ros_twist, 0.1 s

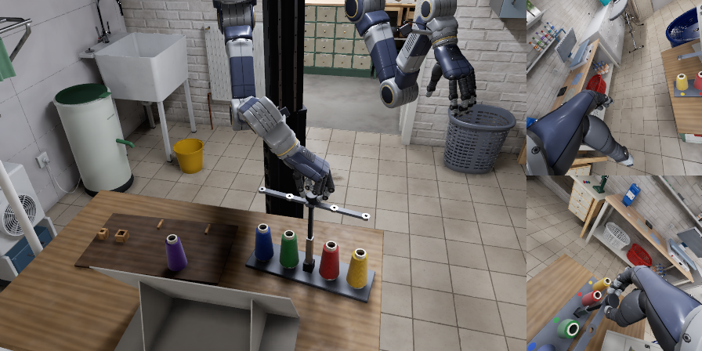R 598 -152 1149, 0 0 -100, 47 88 0, 22, tips 15 27 124, 24 62 125, 6 66 125, -10 40 62, -21 39 55. L 513 233 1296, 0 0 -100, -100 0 0, 96, tips 15 12 123, 21 -106 124, 4 -106 125, -13 -107 122, -28 -104 102. Base. Camera 1337 -452 1756, -80 19 -57, 26 96 -4

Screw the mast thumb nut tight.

right_twist: {linear: {x: 0.000, y: 0.000, z: 0.000}, angular: {x: -0.04, y: -0.01, z: -2.00}}
right_gripper: {position: 0.007}
right_thumb: {thumb_x: 0.004, thumb_y: 0.010, thumb_z: -0.005}
right_index: {index_x: 0.000, index_y: 0.000, index_z: 0.000}
right_middle: {middle_x: 0.001, middle_y: -0.009, middle_z: -0.003}
right_ring: {ring_x: 0.000, ring_y: 0.000, ring_z: 0.000}
right_little: {little_x: 0.000, little_y: 0.000, little_z: 0.000}
left_twist: {linear: {x: 0.000, y: 0.000, z: 0.000}, angular: {x: 0.00, y: 0.00, z: 0.00}}
left_gripper: {position: 0.096}
left_thumb: {thumb_x: 0.000, thumb_y: 0.000, thumb_z: 0.000}
left_index: {index_x: 0.000, index_y: 0.000, index_z: 0.000}
left_middle: {middle_x: 0.000, middle_y: 0.000, middle_z: 0.000}
left_ring: {ring_x: 0.000, ring_y: 0.000, ring_z: 0.000}
left_little: {little_x: 0.000, little_y: 0.000, little_z: 0.000}
cmd_vel: {linear: {x: 0.000, y: 0.000}, angular: {z: 0.00}}
